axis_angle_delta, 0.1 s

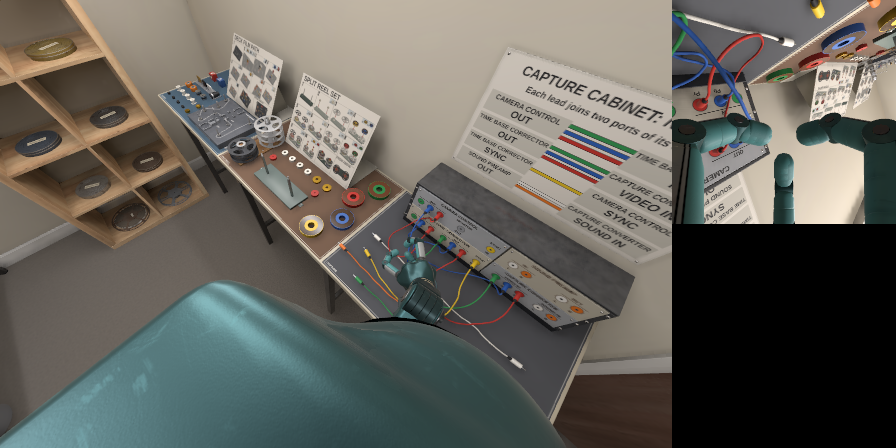R 446 127 995, 60 70 -39, -30 65 70, 26, tips 0 -21 136, 18 11 136, -19 11 137. Base. Camera 81 48 1614, 40 37 -84, 68 -73 0

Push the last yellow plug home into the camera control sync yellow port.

position: -1.0 4.2 -1.1; rotation: -0.68 -0.12 0.73 20.0; gripper: 2.6; thumb: 0.0 0.0 0.0; index: 0.0 0.0 -0.1; middle: 0.0 0.0 0.0
base: 0.0 0.0 0.0
